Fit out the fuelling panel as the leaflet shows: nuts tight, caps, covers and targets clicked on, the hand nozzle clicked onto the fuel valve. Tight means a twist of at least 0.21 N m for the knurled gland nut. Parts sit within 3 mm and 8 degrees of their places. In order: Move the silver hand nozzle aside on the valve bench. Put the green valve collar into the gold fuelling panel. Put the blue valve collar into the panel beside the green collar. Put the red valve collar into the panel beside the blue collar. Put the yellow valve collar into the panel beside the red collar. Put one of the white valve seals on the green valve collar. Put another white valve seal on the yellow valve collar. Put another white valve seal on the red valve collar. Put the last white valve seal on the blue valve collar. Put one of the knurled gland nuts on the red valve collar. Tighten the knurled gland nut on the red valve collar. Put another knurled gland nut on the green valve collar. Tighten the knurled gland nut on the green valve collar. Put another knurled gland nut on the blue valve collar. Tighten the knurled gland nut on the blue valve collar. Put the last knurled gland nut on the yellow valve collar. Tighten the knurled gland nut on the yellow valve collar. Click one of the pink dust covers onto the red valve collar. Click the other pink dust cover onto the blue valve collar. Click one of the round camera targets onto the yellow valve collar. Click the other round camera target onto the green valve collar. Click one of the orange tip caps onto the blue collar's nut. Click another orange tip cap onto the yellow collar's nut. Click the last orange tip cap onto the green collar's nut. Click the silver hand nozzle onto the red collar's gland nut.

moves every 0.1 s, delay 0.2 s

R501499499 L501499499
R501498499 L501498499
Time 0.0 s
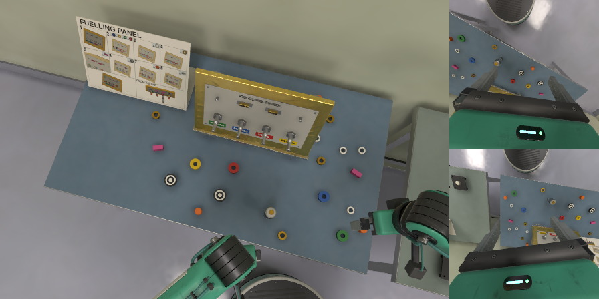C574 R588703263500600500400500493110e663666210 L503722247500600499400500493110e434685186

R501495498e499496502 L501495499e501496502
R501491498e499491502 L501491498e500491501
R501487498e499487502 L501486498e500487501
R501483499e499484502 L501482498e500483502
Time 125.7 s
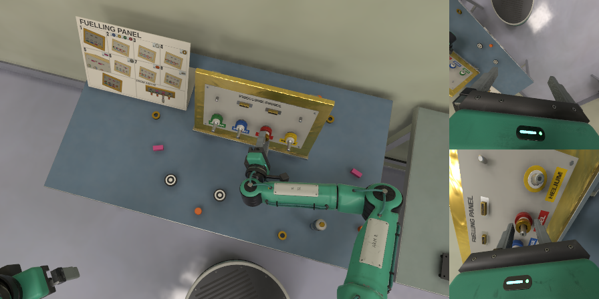C574 R534784343524531592548579461043e610741281 L416674235500600499409499458110e374637153

R500499499487484452500
R500499499487484452500e491481512
R500499499487484452500
R500498499487484452500
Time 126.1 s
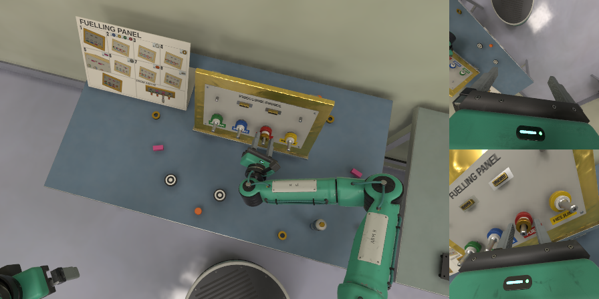C574 R534784343524531592594517470043e607733286 L415674235500600499409499458110e374637153

R501499499487484451500
R500499499487484452500e487479512
R500499499487484452500
R500498499487484452500
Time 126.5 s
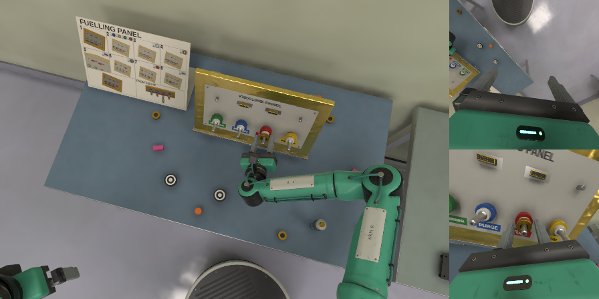C574 R534784343524531592584446496043e603725291 L416674235500600499409499458110e374637153

R500499499487484451500
R500499499487485451500
R500498499488486455500
R501498499492491472500
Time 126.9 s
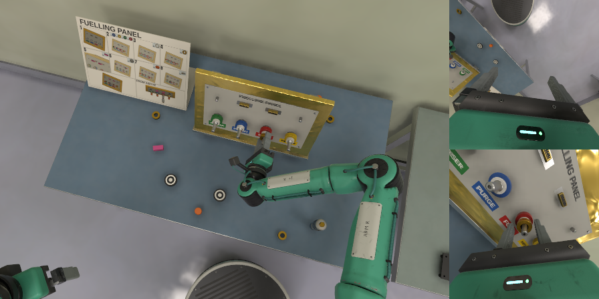C574 R534784343524531592525406524043e598716295 L416674235500600499409499458110e374637153

R501499499
hold
R500499499500500500500
hold
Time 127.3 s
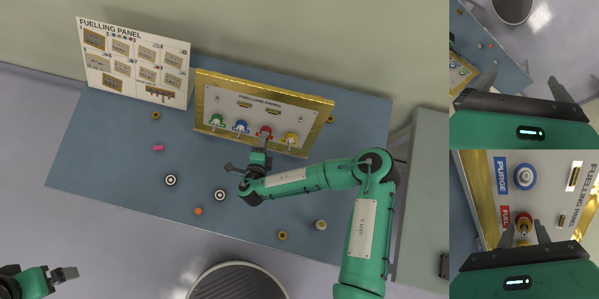C574 R534784343525531592490407534043e596712296 L415674235500600499409500458110e374637153

hold
R501499499500500500460
R501499499500500500460
R501499499500500500460
hold
R500499499
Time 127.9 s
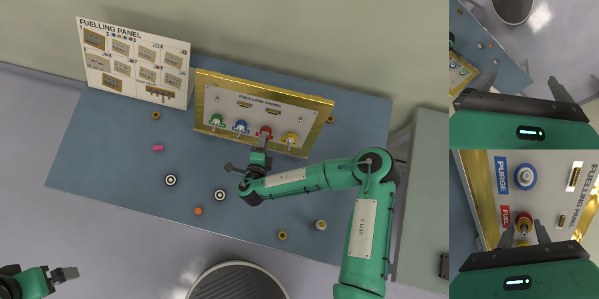C574 R534784343525531592489407534043e596712296 L416674235500600499409500458110e374637153

hold
R500499499501500500470
hold
R500499499501501504500
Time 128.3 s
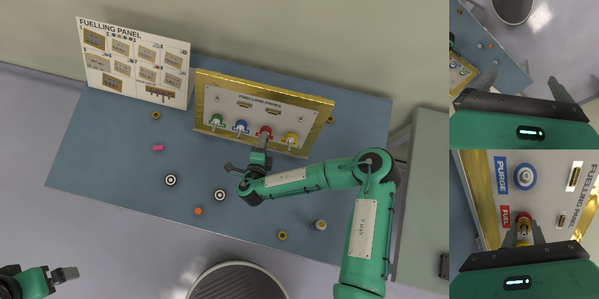C574 R534784343525531592489407534029e595712296 L416674235500600499409500458110e374637153

R500500499506506521500
R500500499511512539500e510517494
R500500499513515548500
R500500499513516549500
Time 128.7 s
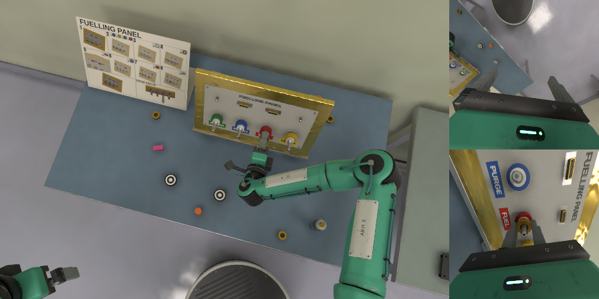C574 R534784343525531592520406526029e598716295 L416674235500600499409500458110e374637153

R500500499513516549500
R500500499514516549500
R500500499514516550500
R500500499513516550500e508519490
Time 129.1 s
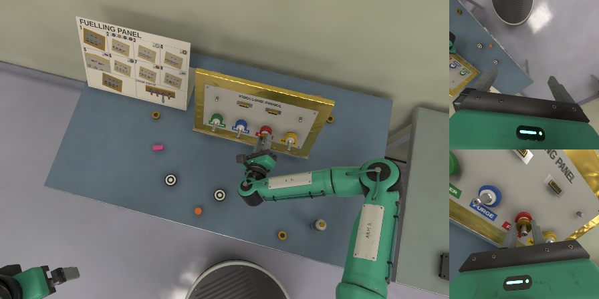C574 R534784343525531592581442497029e604726290 L416674235500600499409500458110e374637153

R500500499513516550500
R500500499513516550500
R500500499513516549500
R501500499513516549500
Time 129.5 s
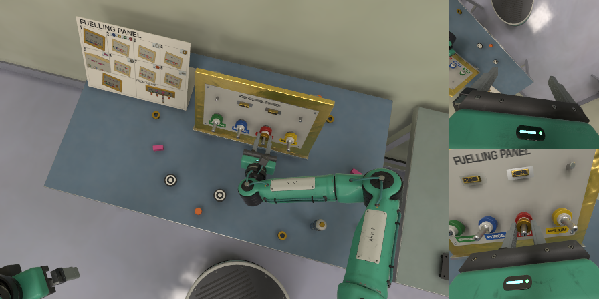C574 R534784343524531592594514470029e607734286 L416674235500600499409500458110e374637153

R501500499513516549500e504517490
R501500499513516549500
R501500499513516550500
R501500498513516550500
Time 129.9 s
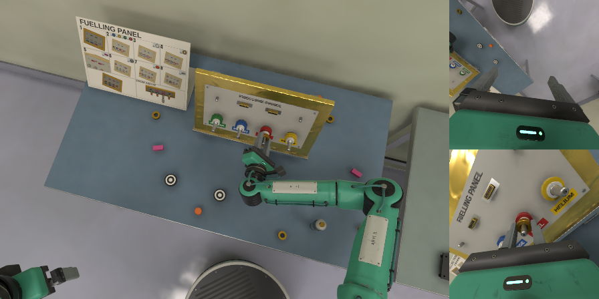C574 R534784344524530592551577461029e610742281 L415674235500600499409500458110e374637153

R501500498513517550500
R501500498513516549500e500519487
R501500498513516549500
R501500498513516549500
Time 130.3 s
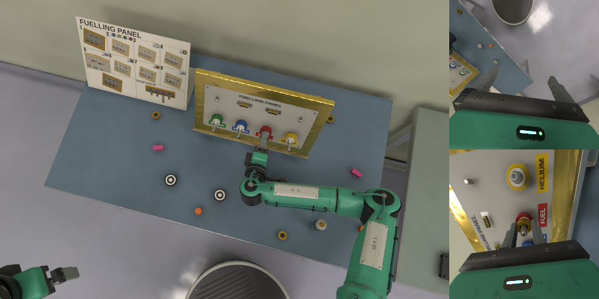C574 R534784344524530592476594476029e611751275 L415674235500600499409500458110e374637153

R501500498513516550500e498521485
R501500498512516550500
R501500498513516550500
R501500498513516549500e494522482
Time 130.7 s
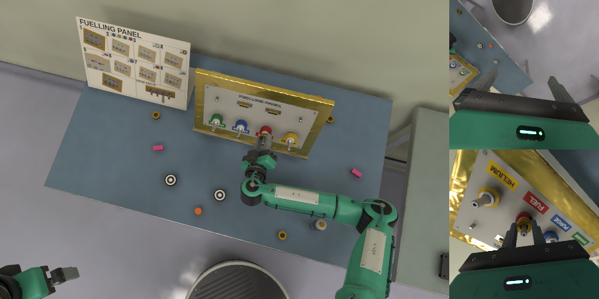C574 R534784344524530592416554504029e611759268 L415674235500600499409500458110e374637153

R501500498512516549500
R500500498513517550500
R500500498513517549500e490524479
R500500498512516549500
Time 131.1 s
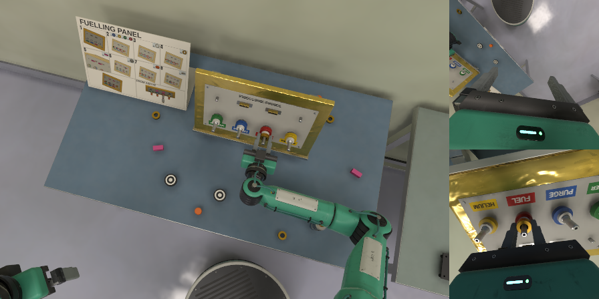C574 R535784344525530592407482531029e608769259 L415674235500600499409500458110e374637153

R500500498513516550500
R500500498512516546500e484523477
R500500498507510529500
hold
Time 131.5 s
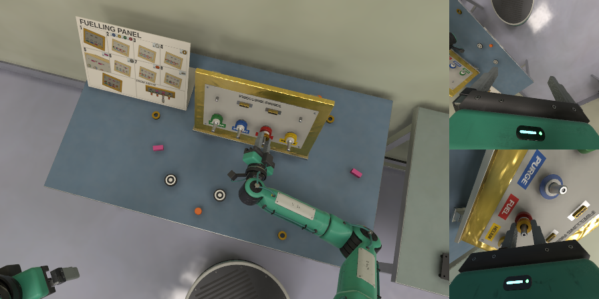C574 R535784344525530592452422539029e603779249 L415674235500600499409500458110e374637153

hold
hold
R500500498500500500514
hold
